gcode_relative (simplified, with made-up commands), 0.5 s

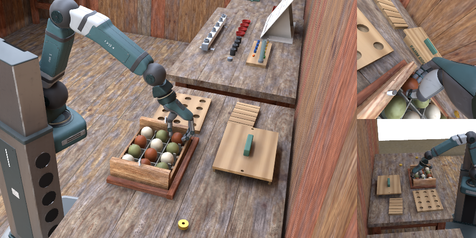R 226 -481 61, -14 3 -99, 47 -88 -9, 32, tips 16 22 124, 21 69 125, 4 67 125. Base. Camera -700 -1158 858, 68 50 -54, 62 -78 6

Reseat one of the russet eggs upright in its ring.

G91 G1 X0.2 Y0.1 Z-1.7 A-0.1 B0.1 C0.5 S36.4
M100 (thumb) -1.1 -12.8 2.0
M100 (index) 0.5 10.7 1.9
M100 (middle) -0.6 5.2 0.7
